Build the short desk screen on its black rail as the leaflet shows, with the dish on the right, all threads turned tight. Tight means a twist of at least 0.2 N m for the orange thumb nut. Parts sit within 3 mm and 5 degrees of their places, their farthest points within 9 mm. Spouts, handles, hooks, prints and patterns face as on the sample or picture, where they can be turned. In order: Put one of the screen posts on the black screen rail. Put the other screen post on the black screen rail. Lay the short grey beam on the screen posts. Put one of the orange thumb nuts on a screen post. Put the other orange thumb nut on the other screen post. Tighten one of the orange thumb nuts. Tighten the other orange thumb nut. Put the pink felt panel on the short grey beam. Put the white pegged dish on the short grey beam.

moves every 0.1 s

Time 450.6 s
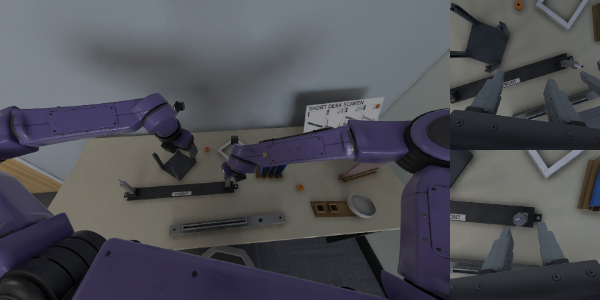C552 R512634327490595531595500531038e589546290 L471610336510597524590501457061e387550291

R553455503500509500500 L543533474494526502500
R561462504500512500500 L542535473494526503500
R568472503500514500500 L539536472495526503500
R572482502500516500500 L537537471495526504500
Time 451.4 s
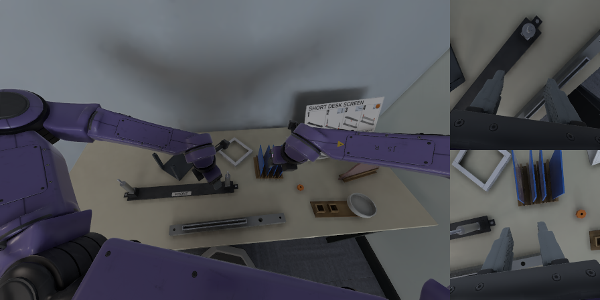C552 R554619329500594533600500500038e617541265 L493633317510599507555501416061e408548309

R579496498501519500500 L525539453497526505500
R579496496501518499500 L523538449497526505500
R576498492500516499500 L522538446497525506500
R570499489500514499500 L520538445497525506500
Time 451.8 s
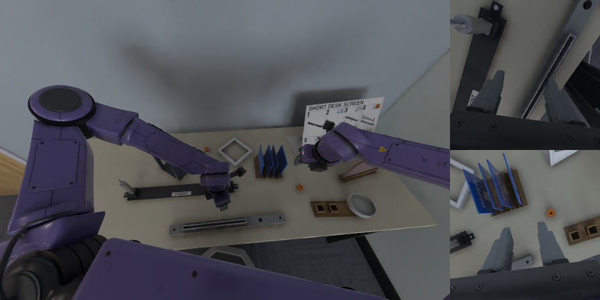C552 R577618327506594534598501482038e628546249 L500645302504600502530501404061e423551317

R557500489500511499500 L518540450498522505500
R543501490500509499500 L515541459498518504500
R526501493 L509538472499512502500
L504532485499507501500
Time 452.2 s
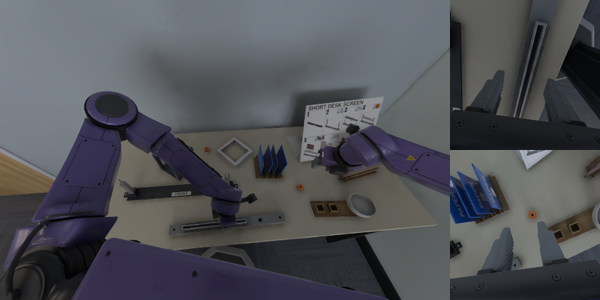C552 R590618324509594533597500474038e632552238 L504657289500600500511500401061e439557322

R505501499 L501521493
hold
R501500500
hold
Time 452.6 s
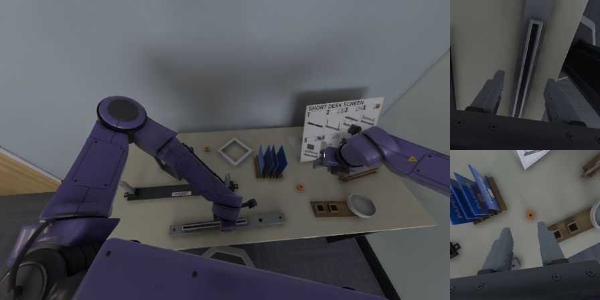C552 R591618324510594533596500473038e633553237 L505661288500600500509500400061e443560322

hold
L500500500
L500502500
L500511500
L500521500
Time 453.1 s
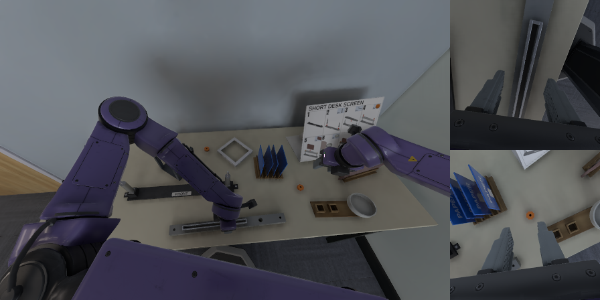C552 R591618324510594533596500473038e633553237 L505663288500600500509500400061e443561322

L500529500
L500532501
L500529500
L500524500
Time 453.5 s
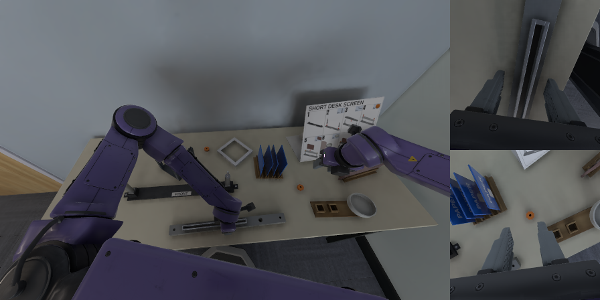C552 R591618324510594533596500473038e633553237 L505672288500600500509500400061e446567323

L500516499
hold
hold
L500501500500500500460
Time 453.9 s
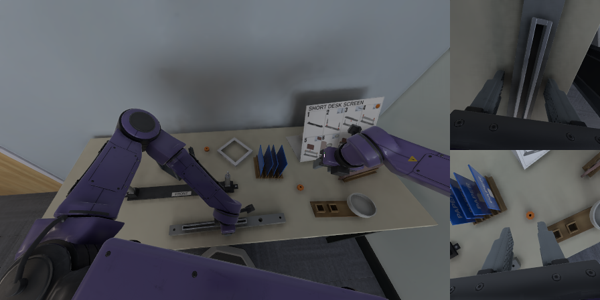C552 R591618324510594533596500473038e633553237 L505675288500600500509500400061e447570323

L500500500500500500460
L500500500500500500460
L500500500500500500490
L500498500500500500490
L500488500500500500490
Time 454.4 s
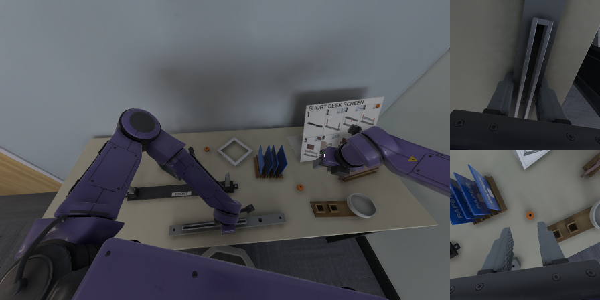C552 R591618324510594533596500473038e633553237 L505675288500600500509500400036e447570323

L500478500
L500471500
L500471500
L500478500
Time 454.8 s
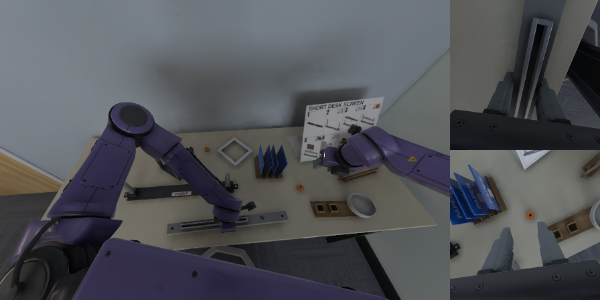C552 R591618324510594533596500473038e633553237 L505667288500600500509500400036e445565323

hold
hold
hold
hold
L493491505
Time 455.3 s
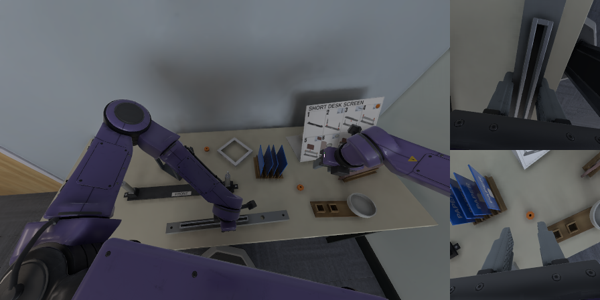C552 R591618324510594533596500473038e633553237 L505665288500600500509500400036e444563322

L486480512
L475466521
L467456528
L461449532500501500500
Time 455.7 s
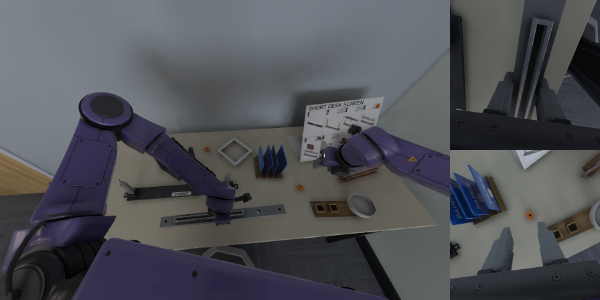C552 R591618324509594533596500473038e633553237 L499657293500600500509500400036e434556321

L459446533
L458445534
L456446535
L453450536
